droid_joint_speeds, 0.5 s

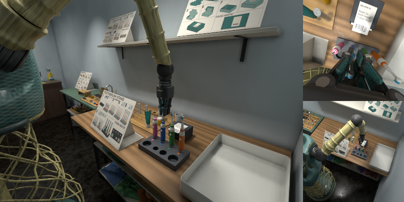R joints 140 30 -16 112 -28 -24 -1, 605 -527 1024, 0 0 -100, -7 -100 0, 11. Torso joints 812. Base. Camera 7 -945 1335, 72 62 -32, 65 -76 -2

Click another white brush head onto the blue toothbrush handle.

[-0.06, 0.01, 0.01, -0.02, 0.00, 0.04, 0.00, 1.00, 0.000, 0.000, 0.000, 0.000]
